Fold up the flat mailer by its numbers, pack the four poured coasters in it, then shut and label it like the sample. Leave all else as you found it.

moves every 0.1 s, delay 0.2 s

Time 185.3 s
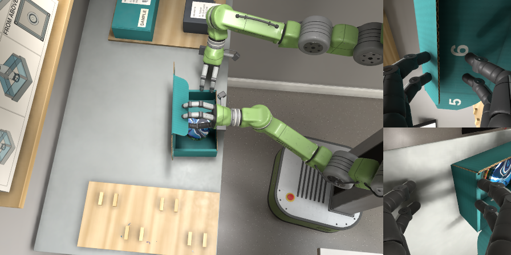C571 R513813397489588455482453414089t518447647i518552646m482553647r482447647e594755407 L492787352400491501491600500049t519533646i518468646m482468646r482533647e618793308

L523487492500500488500t500517500i500479500m500479500r500517500
Ri500491501 L527484488499500484500i500479499m500479499
L521485482499503482500m500484499
Rm500487501 L512487475499505482500i500497500m500496500
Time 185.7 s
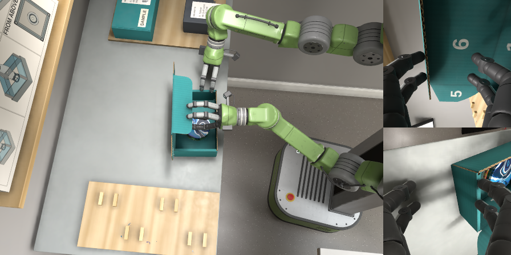C571 R513813397489588454482453414090t518447647i518553646m482553647r482447647e594755407 L498784349400501500501600500074t519546647i518456647m482456647r482545647e623791305

L503490470498506482500i500502501m500502501
L498493468497507482500m500504501
L497494467498508482500i500502500m500503500
Ri500492501 L496494467498508482500
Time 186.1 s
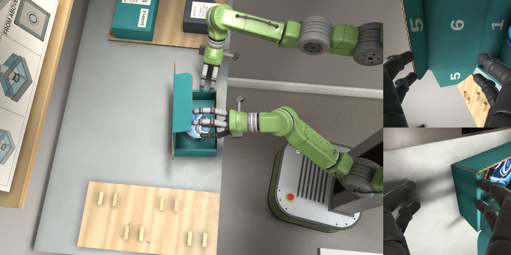C571 R513813397489588454482453414090t518447647i518553646m482553647r482447647e594755407 L504779339404528506528596497092t519553647i518445646m482444646r482552647e628784299

L493494468498509483500
L489494469498509484500
L483496470498510487500
L476497471498511491500
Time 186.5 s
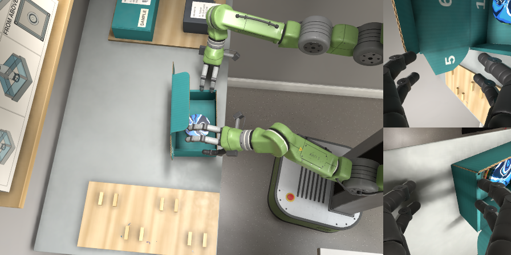C571 R513813397489588455482453414090t518447647i518553646m482553647r482447647e594755407 L502778325416552516551585489090t519553646i518447646m482447647r482552647e623776298

L468498474499512496500
L461499478500512499500
L457501485500510500500
L456502493500507500500
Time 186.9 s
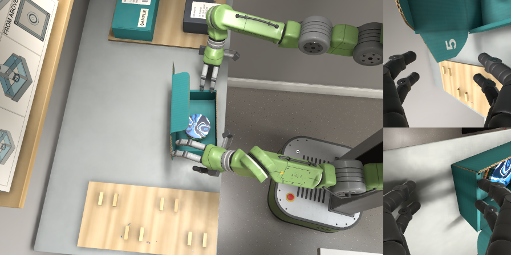C571 R513813397489588455482453413090t518447647i518553646m482553647r482447647e594755407 L492777312428564527560577477090t519553646i518447646m482447646r482552647e607769295

L462502501
L472501507500501500500
L485501515500504501500
L496501521500506501500
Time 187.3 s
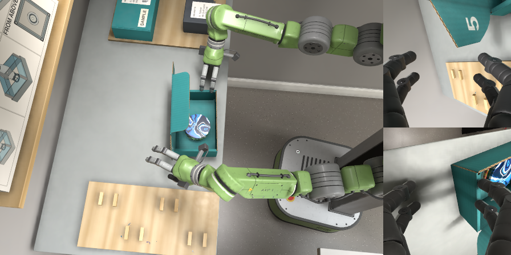C571 R513813397489588454482453413090t518447647i518553646m482553647r482447647e594755407 L474777308432565535557576470090t519553646i518447646m482447646r482552647e590762292

L510502516500502500500
L522502507500497500500
L525504503501491500500
L522504504501486500500
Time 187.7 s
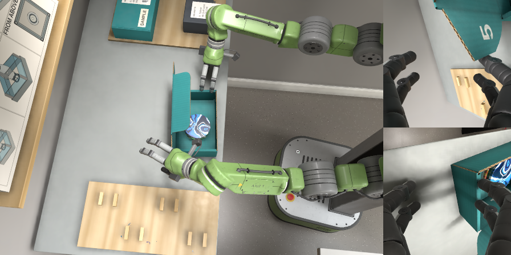C571 R513813397489588454482453414090t518447647i518553646m482553647r482447647e595755407 L472778314434564538555576467091t518553646i518447646m482447646r482552647e587761293

L516503506500483499500
Ri500493501 L511502508500482499500
L507501511501481500500
L505500515501482500500
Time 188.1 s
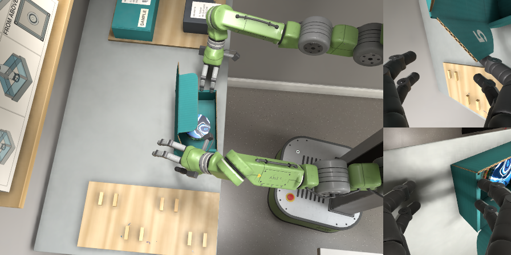C571 R513813396489588455482453413089t518447647i518553646m482553647r482447647e594755407 L481779314428565526560576477090t518553646i518447646m482447646r482552647e598766296

L502498522
L498498527500499501500
L498499524500508501500t501499501
Ri500493502 L499499519501515500500
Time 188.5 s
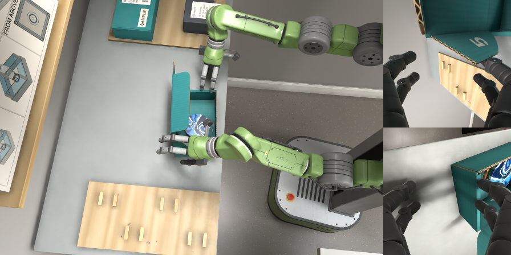C571 R513813397489588455482453413090t518447647i518553646m482553646r482447647e594755407 L483778319424565510564576491091t518554646i518447646m482447646r482552647e601767301

L499499515501517500500
L499499513501517500500
L500499513501516500500
L500498512501514501500t501498500
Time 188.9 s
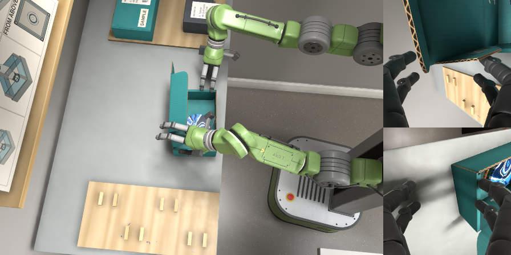C571 R513813397489588454482453414090t518447647i518553647m482553647r482447647e594755407 L483778328427564524561576479091t518554647i518447646m482447646r482552647e599766301

Ri500492501 L497499498500507500500
L494500483500499500500t501498499
L493500476500496500500
Ri500492500 L493500476500496500500t500498499
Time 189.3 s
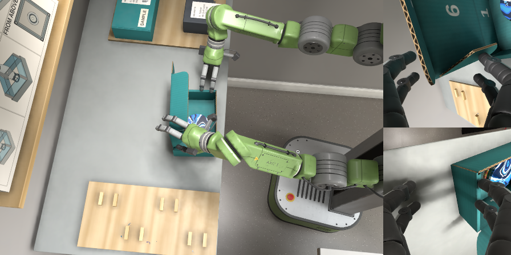C571 R513813397489588454482453414090t518447647i518553647m482553647r482447647e594755407 L482778331433564537556577468091t519554647i518447646m482447646r482552647e596765300

L496500486500497500500
L499501496t499500500
Lt499502501
hold
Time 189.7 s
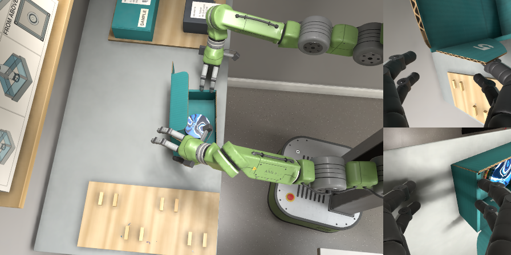C571 R513813397489588454482453414090t518447647i518553647m482553647r482447647e594755407 L479778322431564534557577471088t519551646i518447646m482447646r482552647e595764297

Ri500493501
hold
R503503502 L501499494500501500500
R502494506 L502497484500504500500
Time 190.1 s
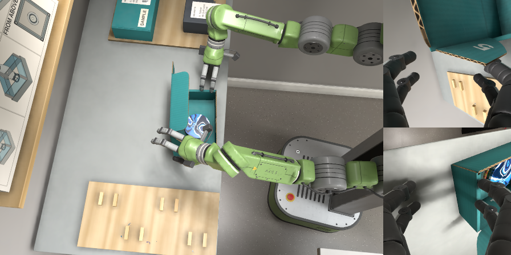C571 R513813397489588454482453414090t518447647i518553646m482553647r482447647e594755407 L479778322431564534557577471090t518553647i518447646m482447646r482552647e595765297

R498481510501504500500 L507496473500508500500
R492467512497510502500m500497500 L515495465500512500500
R489461512493515505500i500504499m500508499 L529496472500514500500
R486463510490520507500i500506499m500511499 L543500490500515500500
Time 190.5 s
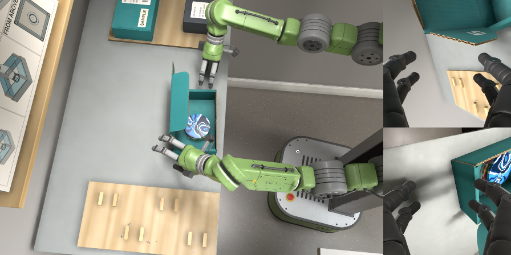C571 R511808400487588455478453415084t518447647i518547647m482542647r482447647e594753408 L481777314434564539555576466090t518553647i518447646m482447646r482552647e595764294

R484467508488522508500 L547509504498518498500
R482467509487523508500 L541520510494521496500
R480469508487523508500 L529531511490523494500
R478471507488523508500i500501500 L519539509486524492500
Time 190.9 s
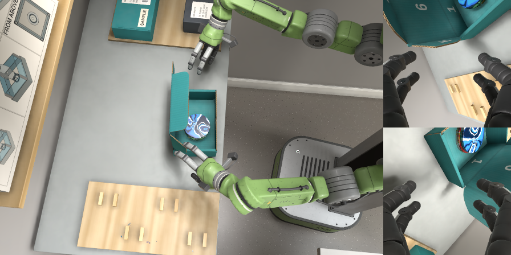C571 R503791404464578449460438433089t518447646i518552647m482552647r482447647e598752411 L499779310447566553546575452090t518553647i518447646m482447646r482552647e602766290

R473475504491523507500 L514541508484524491500
R465480501494524505500 L513542508484524491500
R459487498497521502500 L513541507486521492500
R457493496500514501500 L510539505489516494500
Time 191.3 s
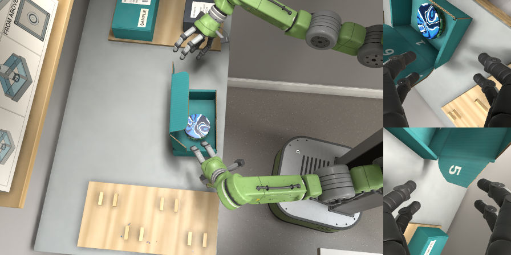C571 R491779406440566455448425460089t518447646i518553646m482552647r482447647e602754411 L507796314474582551531557424090t518553647i518447646m482447646r482552647e599765291

R462498495501507501500 L507534503493510497500
R470502495501503501500 L504525502497504499500
R482502491501499501500 L502514500
R492501484501494500500 Li500503501m500502501
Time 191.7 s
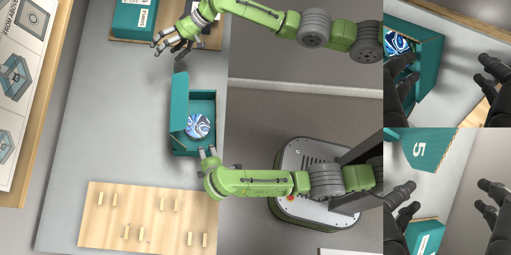C571 R473777405432564465442423471089t518447646i518553646m482552647r482447647e592747408 L511813316491590543518544412092t518553647i518446646m482446646r482552647e594766293

R504502483500494500500
R517502490500499500500 Li500507502m500506502
R524503496500506500500 L502506501i500509502m500507502
R524502498500512500500 Lm500508502
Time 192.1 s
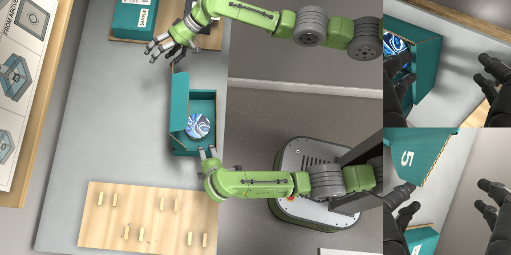C571 R471778399434564462444423468089t518447646i518553646m482552647r482447647e587743407 L511814316490589545517546413096t518553647i518441646m482442645r482552647e594767293

R519502497500516500500t501500500 Li500510501m500508502
R514502495500517500500 Li500510501m500508502
R509501491499518500500 Li500510501m500508502
R505500488499518500500 Li500511501m500508502
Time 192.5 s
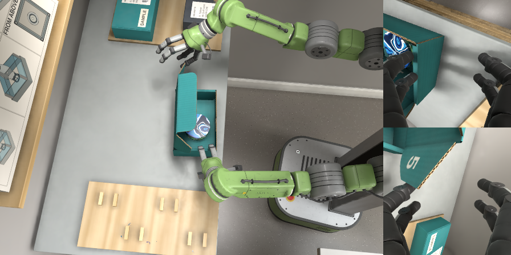C571 R480778399427564475440423479090t518447646i518553646m482552647r482447647e599754402 L511813316489589545517546413094t518553647i518444646m482444646r482552647e594768293

R502498482500514500500 Lm500508502
R498497475500506500500 Li500511501
R497498474499496500500 Lm500509503
R497499478499488500500 Li500512501
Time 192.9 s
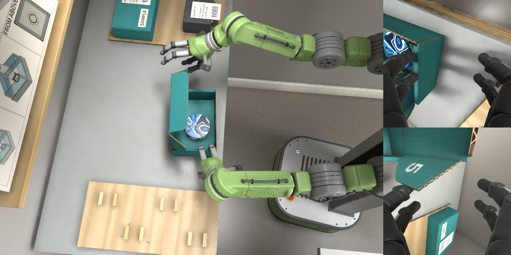C571 R483778394424564491436423492090t518447646i518553646m482552647r482447647e604758396 L511813316489589545517546413093t518553647i518445646m482445646r482552647e594767293

R498500484500484500500 Lm500509502
R499500487500482500500t501501501 Li500513501m500510502
R499500487500482500500
R499498486499484500500 Li500513500m500509501
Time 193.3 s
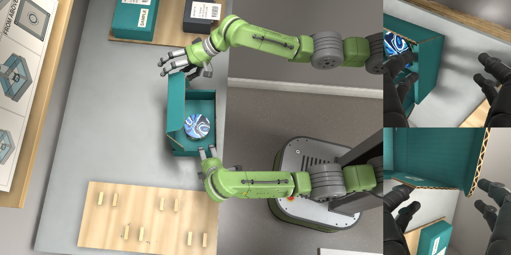C571 R482778385427564477439423480090t518446646i518553646m482552647r482447647e602757394 L511813316489589545517546413092t518553647i518445647m482446647r482552647e594767293

R498499495499490500500 Lm500509501
R495500511499498500500t500502500
R494500522500503500500 L503503497i500512500
R494500525500505500500 L502492493
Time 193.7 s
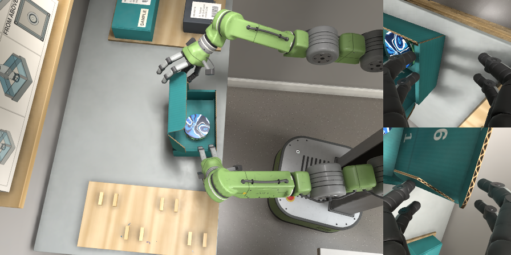C571 R481777382433564464444423469091t519446647i518553646m482552647r482447647e599754397 L511813316489588545517547413091t518553647i518446646m482447647r482552647e594767293

R495500519t500502500 L500478490500496499500
R499499509500502500500t500500499 L496463489506489503500
L493456491510484506500i500495501m500496500
L492457495513480507500i500491501m500493499
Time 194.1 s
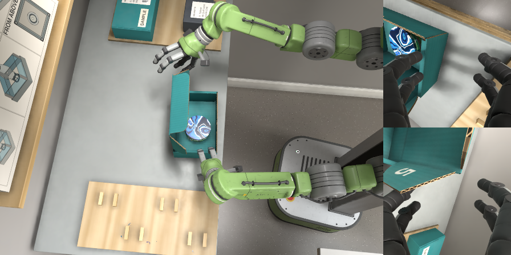C571 R478778391431564467442424472089t519448647i518553646m482552647r482447647e597752400 L510807313487588546521547414081t518553647i518457646m482454648r482552647e594765292

L490459498515478507500i500491500
L489461499515477508500m500496499
L482465498514477507500i500497500
L472471496511478506500i500498500
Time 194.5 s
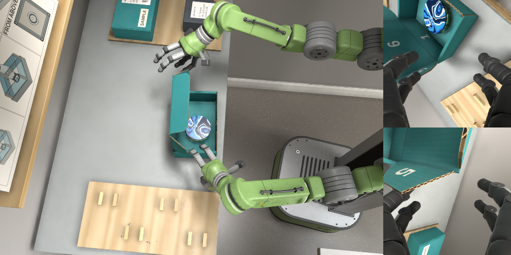C571 R478777391431564467442423472089t519447646i518553646m482552647r482447647e597752401 L505788311463575554539566435088t518553647i518449647m482448647r482552647e600764290

L462479494507480504500
L456488495503482502500
L459496506500484501500
L470501525499486501500
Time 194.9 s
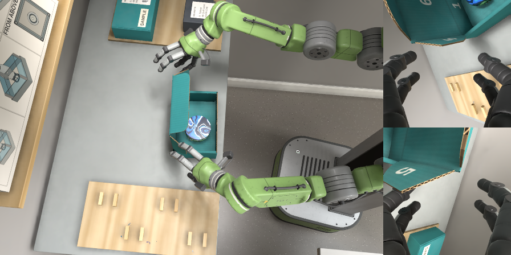C571 R478777391431564467442423472089t519447646i518553646m482552647r482447647e597752401 L491777309441565549550576459090t518553647i518447647m482447647r482552647e600764290

L482503534499488501500
L492502532499491501500
L498501522500495501500
L500501510
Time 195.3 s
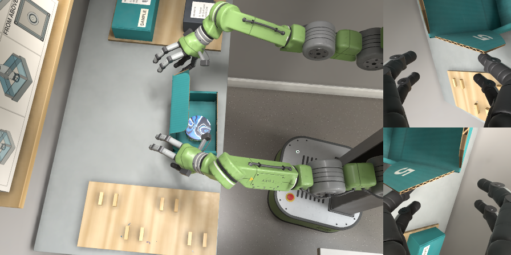C571 R478778391431564467442423472089t519447646i518553646m482552647r482447647e597752401 L478777319433565536557576470090t518553647i518447647m482447647r482552647e593763295

hold
hold
hold
hold
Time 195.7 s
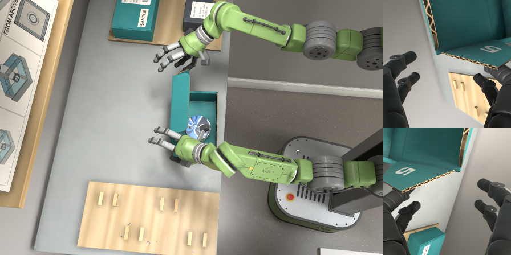C571 R478777391431564467442423472089t519447646i518553646m482552647r482447647e597752401 L477778322431564534557577471090t518553647i518447647m482447647r482552647e593763297

hold
R503498501 L503498501
hold
hold
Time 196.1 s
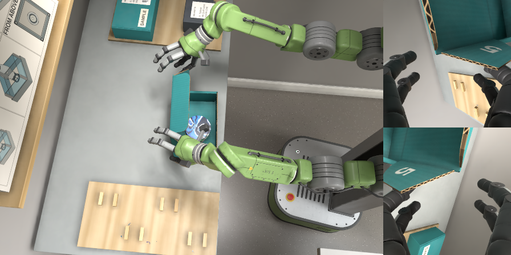C571 R478778391431564467442423472089t519447646i518553646m482552647r482447647e597752401 L477778323431564534557577471090t518553647i518447647m482447647r482552647e593763297

L502499500
Lt500500499
R502500500t500503500i500497500m500497500r500502500 L502499501t500497500i500501500m500502500r500498500
R507500494500500499500t500508500i500492500m500492500r500508500 L506500504499500499500t500492500i500507500m500507500r500493500
R511501486t500512500i500488500m500488500r500512500 L511501507499500498500t500488500i500511500m500512500r500488500
R511501484501499499500i500488500m500488500r500512500 L511502509499501498500i500511500m500512500r500488500
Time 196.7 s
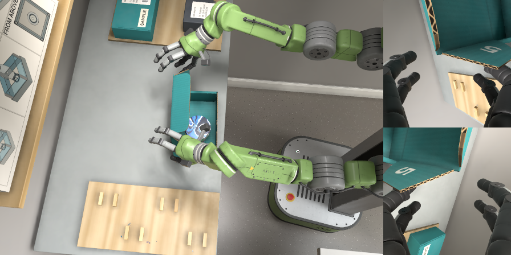C571 R479778391431564467442424472087t519449646i518551646m482551646r482448646e597752401 L478777323432564534557577471088t518552647i518447647m482448647r482552647e594763297

R509502487501498498500t500506500i500495500m500495500r500505500 L509502511t500493500i500510500m500505500r500495500
R507502489501498498500t500504500i500496500m500496500r500504500 L508502511499502498500t500495500i500504500m500505500r500496500
R507503491501497498500t500501500i500490499m500491499r500510499 L508503510499503498500t500505500m500503500
R512505492501494498500t500510499i500479496m500479496r500522496 L512505508500506498500t501498500i500510499m500512499r500488499
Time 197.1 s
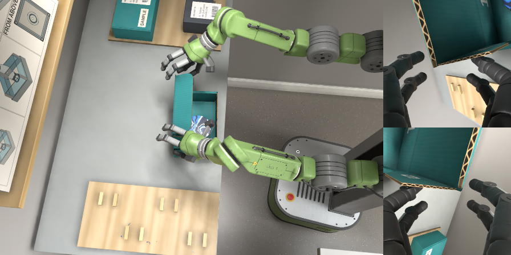C571 R483779385433567467440426470066t519458646i518540646m482540646r482459647e600754398 L482779327434567534559575469066t518542647i518460647m482459647r482541647e596764299

R518509493500491498500t500519497i500470492m500470492r500531492 L518508506500509498500t501491499i500518497m500518497r500482497
R521511494500489498500t500501501i500507501m500506501r500493501 L521511506499511498500t501493499i500511498m500511498r500488498
R521512494501488498500i500516503 L521512506499512498500t500497500i500494501m500493501r500507501
R516512495501488499500t500492501i500521503 L517512505499512499500
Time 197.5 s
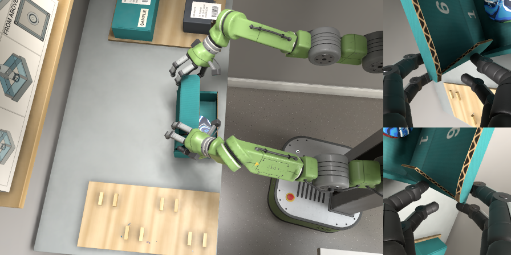C571 R488782382439569461442428463037t518469645i518521643m482517642r482483642e602755397 L487782330440569540557572462051t518539647i518472645m482473645r482528645e598764299

R511511497500489499500t500495501i500509501m500509501 L511512503500511499500i500489501
R508510499500489500500 L508511502500511499500i500494500
R508511499500488500500i500498500r500499500 L508511501500512500500t501499500
R508511499500488499500i500499500m500499500r500501500 L508511501500512500500
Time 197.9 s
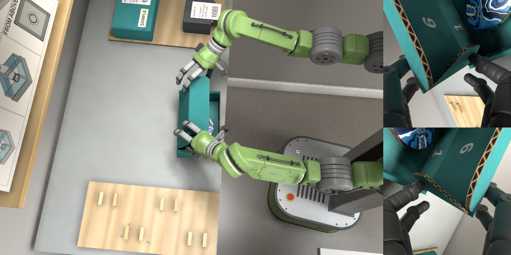C571 R495787380447571452448429452065t518460647i518541647m482537646r482462646e603757399 L494787332448570549551571451062t518539647i518460647m482463647r482537647e600766297

R507510500500488500500t500507499i500490499m500490499r500510499 L507509500500512500500i500501500
R506510501500487500500t500513497i500482497m500482497r500518497 L506509500500513500500i500502500
R506509501500488500500t500517496i500475495m500478495r500522495 L505509499500512500500i500503500
R506510503500491500500t500508498i500485498m500490498r500509498 L505509498500509500500i500504500
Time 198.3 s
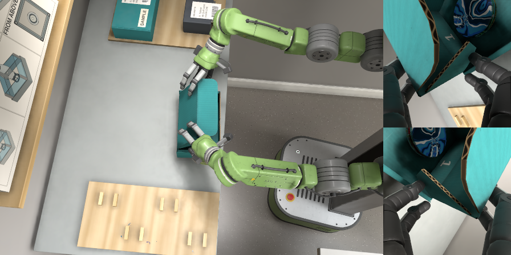C571 R497792379457571444458429443063t518462647i518540647m482533646r482467646e601757401 L497792332459571557541571443065t519538647i518458647m482463647r482538647e598766296

R508511504500495500500t500508500i500487499m500495500r500505500 L507509497500505500500
R509510505500500500500t500503501i500494500m500502502r500498502 L508508495500500500500t500498500
R509508506500503500500t500501501i500496500m500504502r500497502 L509507494500496500500
R508505504500503500500t500498501i500498500m500505502r500495502 L507504497
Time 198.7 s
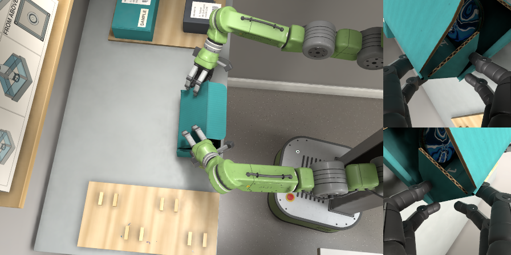C571 R500796380464570439464429439041t518472645i518530646m482518644r482481644e598756403 L499797331465571562535571438061t519539647i518461647m482463647r482538647e597767294

Ri500499500m500505501r500495501 Lt499499500
Rt500498500i500499500m500504501r500495501
R500501500t500498500m500504501 L500500500
Ri500499500
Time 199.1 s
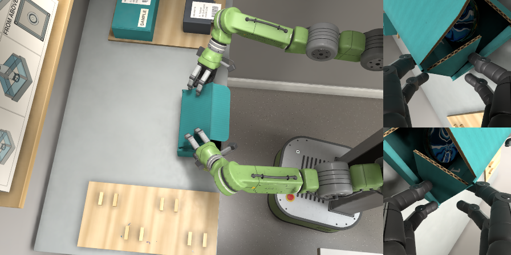C571 R502798382462570440462429441044t518471646i518531646m482523646r482476646e601758403 L501798330463571560537571439060t518538647i518462647m482463647r482538647e600769294

Ri500499500r500498500
Ri500500501
Rm500501500 L501499500t501499500
Rr500499500
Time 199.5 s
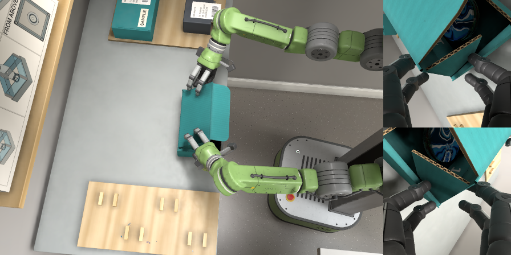C571 R501798382462570440462429441046t518470646i518531646m482526647r482473646e601758404 L501798330464571560537571439060t518538647i518462647m482463647r482538647e600769294

Ri500499500m500501500
hold
Rt500499500 Lt500500499
R502499499i500499500 L503497495i500505500m500505500r500495500
R505499499500501500500t500501500i500501500 L508492486500502500500i500510500
R508499499500502500500t500499500m500501500r500499500 L514483480t500500501i500505500m500505500r500495500
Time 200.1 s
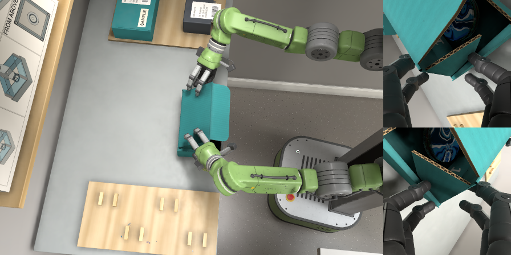C571 R501798382462570440462429441047t518469646i518532647m482527647r482472646e601758404 L501798329464571560537571439060t519538646i518462647m482463647r482538647e600769294

R509498498500502500500i500502500m500502500r500498500 L521472477500498500500t500500501i500499500m500505500r500495500
R510497498500502501500t500497500i500502500m500503500r500497500 L525463482500493500500i500501500m500502500r500498500
R510498499500502500500t500497500i500502500m500503500r500496500 L527460494500487500500t500494499i500510498m500508498r500492498
R509498499t500491500i500507500m500511500r500490500 L525466506500482500500t500498500i500502500m500502500r500498500
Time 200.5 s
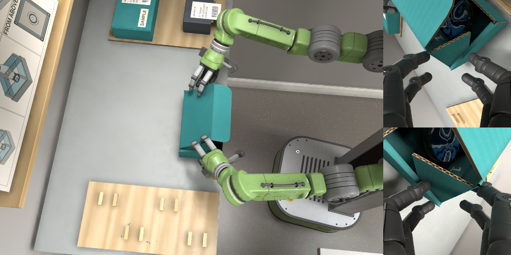C571 R504798381461571441460429442050t518468646i518535647m482528647r482471646e604760403 L507789321462571560538571440056t519538647i518466647m482469647r482532647e603767292

R507499500500501500500t500493500i500507499 L521477517500478499500t500495500i500504500m500502500r500498500
R505500500i500506499 L518487523500476499500t500495501
R503502500 L516494526500475500500t500495500
R501504499 L515499527500475500500t500498499i500504499m500503499r500496499
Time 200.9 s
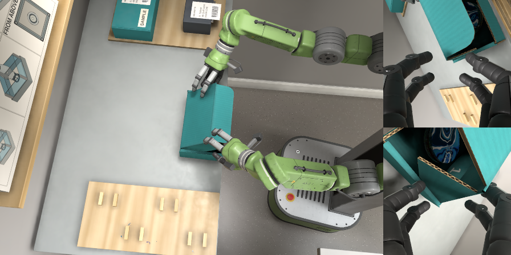C571 R507797381459571442459429442066t518460646i518542647m482538647r482463646e608762402 L516777324447571546554570453046t519533647i518471647m482472647r482528647e617766295

R501506499 L514504527501476501500t500498500i500500499m500501500r500499500
R501508500i500498500 L512509527501477501500i500499500m500499500
R501508500i500496500 L511514526500478501500m500499500r500502500
R501508499t501499501i500493501r500499501 L509516524500480502500m500499500r500501500
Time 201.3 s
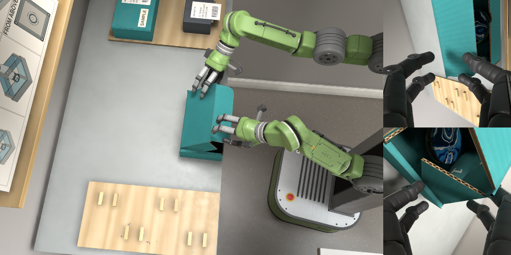C571 R507799381459570442459429443070t518460646i518547646m482539647r482461646e608763402 L522777335433570524566571476040t519529647i518473646m482473646r482527646e628768298

Ri500492500 L506515519500485502500
Ri500491500 L503510512501490502500
Rt500494502i500491500
Rt500493502i500491500
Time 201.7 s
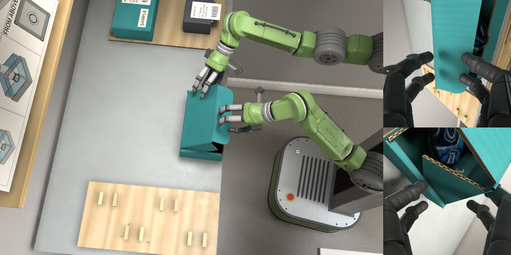C571 R507800381459571442459429442065t519465646i518546646m482539647r482460647e608763402 L525783345427568505568573494040t519528647i518472647m482472646r482528646e629769300

Rt499492502i500490500 Le491521507
R501506498
Rt499492501i500491500 Lt499501499
R501507498t500491501i500491500
